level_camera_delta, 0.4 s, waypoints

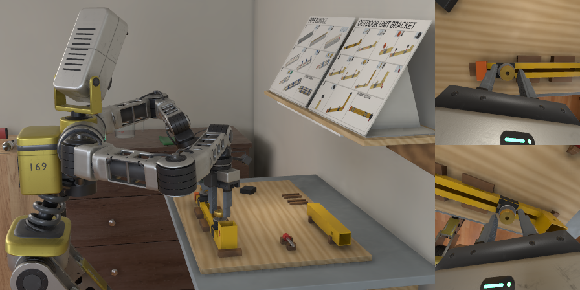R 2 541 1653, 0 100 0, 68 0 -73, 43. L -44 539 1911, 38 92 -4, -3 -3 -100, 43. Base. Camera 1431, 0 21 98, 100 1 0

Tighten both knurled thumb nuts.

R500500500 L500501499500477544500 B500500500
